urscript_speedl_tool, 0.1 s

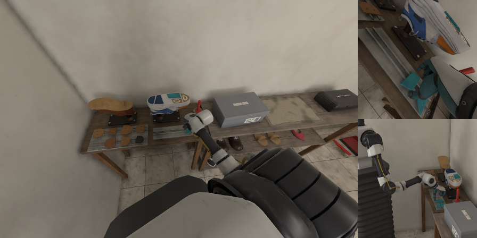R 64 704 490, 0 100 0, -49 0 87, 45, tips 15 6 125, 15 88 125, 6 44 75, -10 40 67, -22 39 60. Base. Head -30 52. Camera 755, 0 79 62, 100 0 0

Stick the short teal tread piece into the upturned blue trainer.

speedl(in_tool([-0.005, 0.010, 0.061, 0.00, 0.00, 0.00]), a=5)
rq_move(135)
set_thumb([0.000, 0.000, 0.000])
set_index([0.000, 0.000, 0.000])
set_middle([0.000, 0.000, 0.000])
set_ring([0.000, 0.000, 0.000])
set_little([0.000, 0.000, 0.000])
set_base([0.000, 0.000, 0.00])
set_head([0.00, 0.00])
